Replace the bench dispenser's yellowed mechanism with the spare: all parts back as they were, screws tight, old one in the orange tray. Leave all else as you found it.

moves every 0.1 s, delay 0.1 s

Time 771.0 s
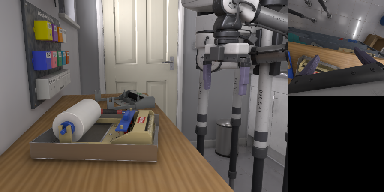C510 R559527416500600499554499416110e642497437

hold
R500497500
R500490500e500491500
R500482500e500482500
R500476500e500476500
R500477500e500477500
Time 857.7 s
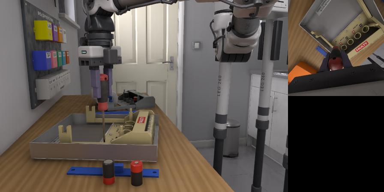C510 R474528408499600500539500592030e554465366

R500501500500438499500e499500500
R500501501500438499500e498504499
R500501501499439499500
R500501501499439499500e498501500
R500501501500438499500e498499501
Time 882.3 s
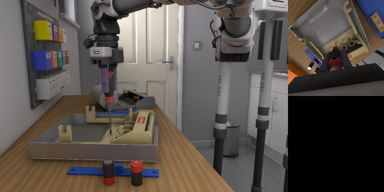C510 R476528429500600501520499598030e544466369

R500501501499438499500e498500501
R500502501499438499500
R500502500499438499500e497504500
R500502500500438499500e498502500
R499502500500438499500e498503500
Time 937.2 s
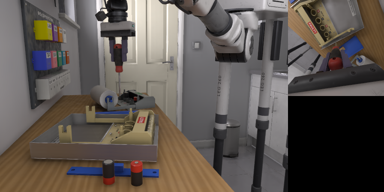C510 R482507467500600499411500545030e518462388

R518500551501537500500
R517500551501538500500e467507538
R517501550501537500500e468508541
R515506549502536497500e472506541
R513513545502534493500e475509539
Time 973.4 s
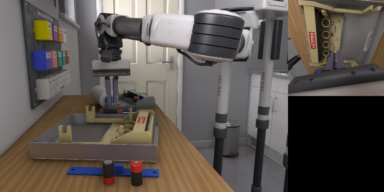C510 R477535439500600499401500488007e533489369

R513499550501538500500e468501520
R512499550501538500500e466500523
R513501551500539500500e464501527
R513500551500539500500e464502529
R513500550500539500500e464503533
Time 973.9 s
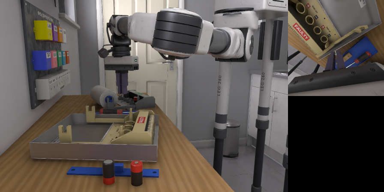C510 R484535465500600499416500554007e515490382

R513503549501538500500
R512511547501535500500
R510520541501531500500
R507531529500522500500
R505537517501513500500
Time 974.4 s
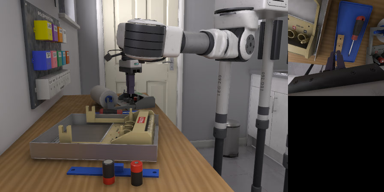C510 R488543487500600499458501591007e501493398

R503536508501506500500
R501529503
R500517500
hold
hold
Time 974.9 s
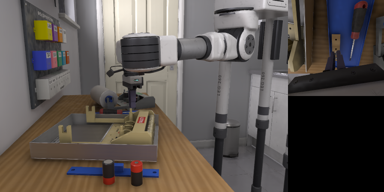C510 R489555489500600500463500593007e500499399

hold
R500506500
R500512500
R501514500
R501512500
R500510500
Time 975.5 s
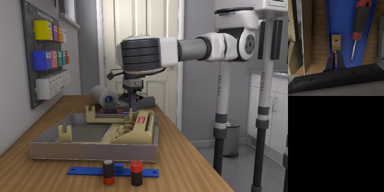C510 R489559489500600500463500593007e500502399

R500508499
hold
R500501500
hold
hold
R500503500e500504501
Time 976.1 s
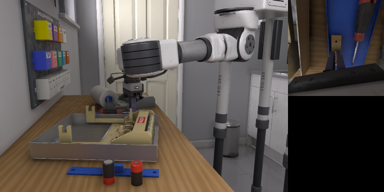C510 R489562488500600500463500593007e501503399

R500505500e501507499
hold
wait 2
R500502500500500500512
hold
hold
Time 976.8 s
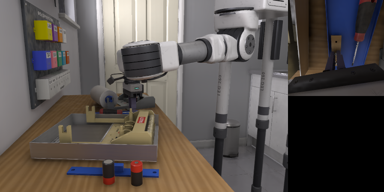C510 R489562488500600500463500593007e501504399

hold
hold
R500501500
R500499500
R500493500
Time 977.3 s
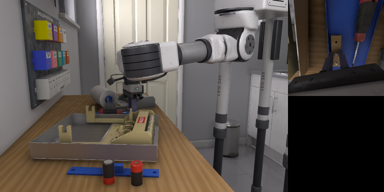C510 R489563488500600500463500593019e501504399

R500487500
R500489500
hold
hold
hold
R500489500
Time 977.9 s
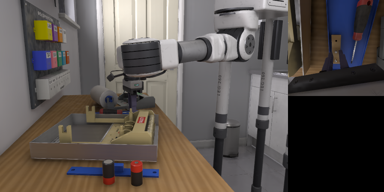C510 R489559488500600500463500593019e501502399

R500476499500501500500
R499461496500505500500
R498455491500511500500
R495458480500526500500
R493468468500541500500
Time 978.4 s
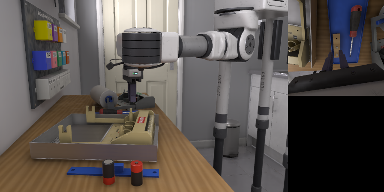C510 R489543486500600500474500596019e502493396

R492482460500551500500e526485469
R491492458500554500500
R491498457500556500500
R491500458500556500500
R490500457500557500500
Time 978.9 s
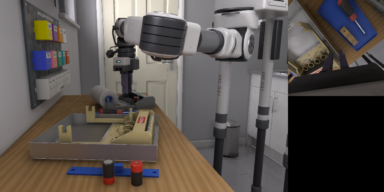C510 R485536465500600500560500580019e517492380

R490500457500557501500e533496474
R491500457500557501500e532495478
R491500457500556501500e530501481
R491501458500556500500e526511484
R490499457500556500500e526505484
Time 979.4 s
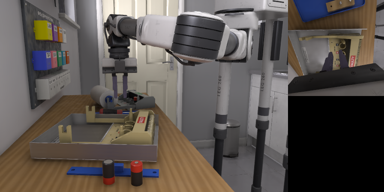C510 R481536443500600500600500495019e533494369

R491501457500557500500e527494487
R491500457500557501500e527492488
R491502457500557501500
R491505458500556501500
R491513462500551500500e519497493
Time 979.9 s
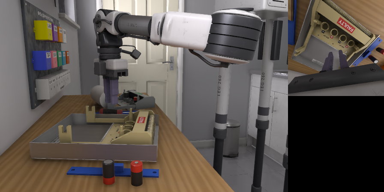C510 R476537421500600501550501414019e546494364

R493523467499544500500e515497495
R495533476499532501500
R497540487500519501500
R498537494500509500500
R500530499
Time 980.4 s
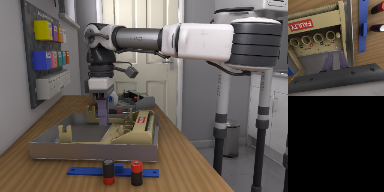C510 R474552408500600500495500400019e551499362

R500517501
hold
hold
hold
R500503500
R500507499
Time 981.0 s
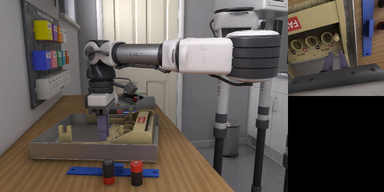C510 R474558408500600500493500400019e551501362

R500509499
R500507500
R500506501
R500506501
R500504500
